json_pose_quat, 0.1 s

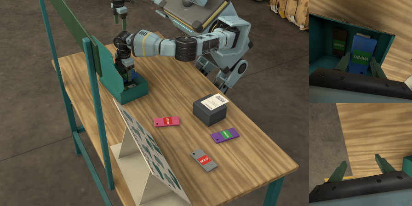R 384 -341 158, 1 0 -100, 0 100 0, 84. L 582 66 104, 1 0 -100, 0 100 0, 57. Base. Camera 1251 1407 1172, -40 -65 -64, -84 55 -3
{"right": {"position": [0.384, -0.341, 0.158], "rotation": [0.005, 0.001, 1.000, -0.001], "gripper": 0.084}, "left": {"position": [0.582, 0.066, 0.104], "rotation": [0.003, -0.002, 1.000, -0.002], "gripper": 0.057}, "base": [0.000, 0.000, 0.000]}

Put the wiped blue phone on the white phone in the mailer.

{"right": {"position": [0.384, -0.340, 0.158]}, "left": {"position": [0.582, 0.066, 0.076], "rotation": [0.002, -0.001, 1.000, -0.001], "gripper": 0.047}}
